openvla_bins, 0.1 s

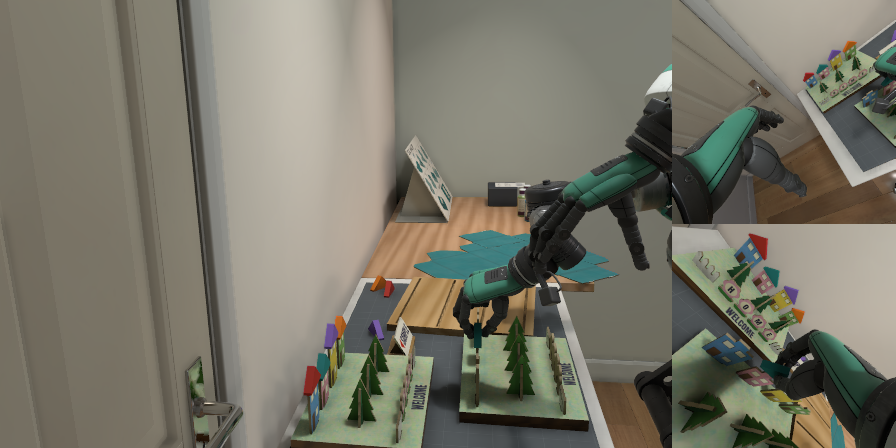R 253 189 1197, -2 82 58, -98 -13 14, 8, tips 15 34 124, 24 57 125, 6 58 125, -10 42 56, -22 42 51. L 308 44 815, 5 97 25, 98 0 -20, 96, tips 15 12 123, 21 -106 124, 4 -106 125, -13 -107 122, -28 -104 102. Base. Camera 621, -4 -97 -25

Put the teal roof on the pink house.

128 130 129 129 131 125 0 128 128 128 128 128 128 128 128 128 128 128 128 128 128 128 128 128 128 128 128 128 255 128 128 128 128 128 128 128 128 128 128 128 128 128 128 128 128 128 128
